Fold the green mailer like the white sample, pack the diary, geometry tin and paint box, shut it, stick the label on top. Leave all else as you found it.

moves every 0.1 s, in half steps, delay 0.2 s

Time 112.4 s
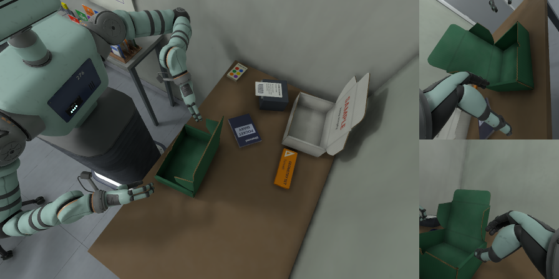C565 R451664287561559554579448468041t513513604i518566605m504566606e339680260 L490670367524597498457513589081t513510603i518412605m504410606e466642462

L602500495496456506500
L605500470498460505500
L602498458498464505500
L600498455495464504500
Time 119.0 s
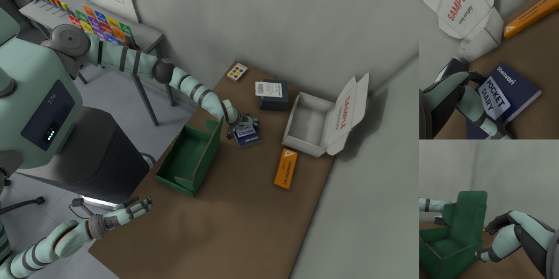C565 R450664276549559564584448483041t513513604i518566605m504566606e345680228 L539699355501600500405501469081t513525595i518398596m504396597e457652394

Lt500483508i500514506m500510504
Lt501480508i500514505m500511503
L499498503t501480507i500512504m500509503
Lt501481506i499512504
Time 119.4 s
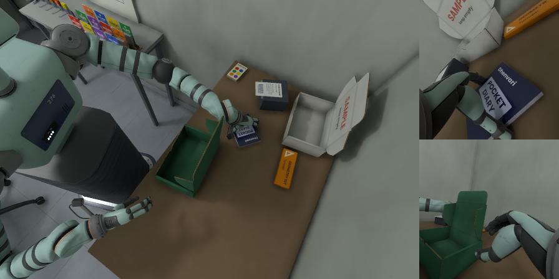C565 R450664276549559564584448483041t513513604i518566605m504566606e345680228 L539698355501600500405501469081t513518599i518406600m503402599e458652394

L499500503t501481505i499513504m500506502
Lt501480504i499514504m500506502
Lt500479505i499515505m500507503
Lt500478504i499516504m500507503
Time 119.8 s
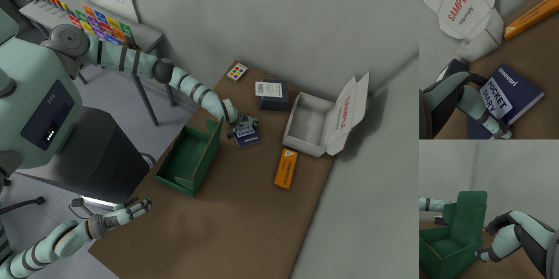C565 R450664275549559564584448483041t513513604i518566605m504566606e346680228 L539698355501600500405501469081t513515600i518407601m503406600e458652394

hold
Lt500477505i499518505m500508503
hold
hold
